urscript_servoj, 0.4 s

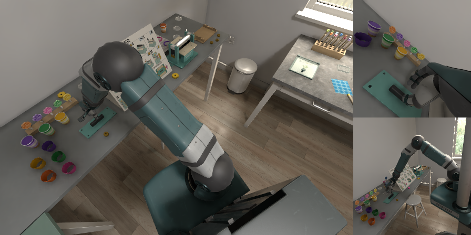R joints -28 43 101 0 3, 596 301 919, -2 3 -100, 91 42 0, 26, tips 15 27 124, 23 67 126, 6 67 126. Torso joints 681. Base. Head -28 58. Camera 2 141 1618, 47 -25 -85, -47 -88 0
servoj([-0.4839, 0.7445, 1.7545, -0.0033, 0.0596])
rq_move(187)
set_thumb([0.015, 0.027, 0.124])
set_index([0.023, 0.067, 0.126])
set_middle([0.006, 0.067, 0.126])
set_torso([0.681])
set_base([0.000, 0.000, 0.0000])
set_head([-0.4885, 1.0132])

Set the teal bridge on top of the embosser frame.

servoj([-0.4857, 0.7758, 1.7514, -0.0339, 0.0620])
set_base([0.000, 0.000, 0.0002])
